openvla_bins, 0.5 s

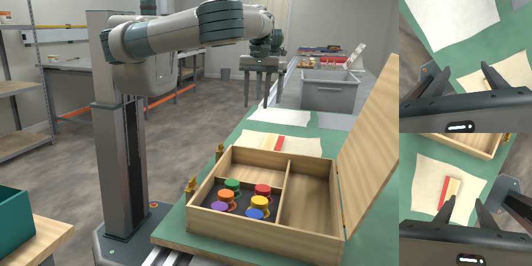R 199 -103 1062, -1 94 34, -99 -7 16, 55. L 305 -152 1331, -1 94 34, 77 22 -60, 86. Base. Camera 447, 1 -94 -35

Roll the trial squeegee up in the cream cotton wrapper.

108 140 129 128 82 111 109 109 136 117 128 167 142 149 128 128 128
